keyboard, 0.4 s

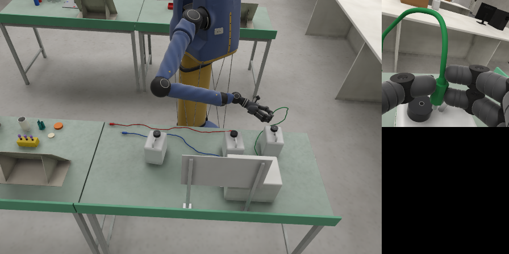R 585 1301 1343, 88 22 -41, -36 -23 -90, 7, tips 0 -21 159, 15 8 161, -15 9 162. Base. Camera 1577, 4 73 69, 100 -5 0

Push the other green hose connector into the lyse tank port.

> d33 f35 s2 l5 x7
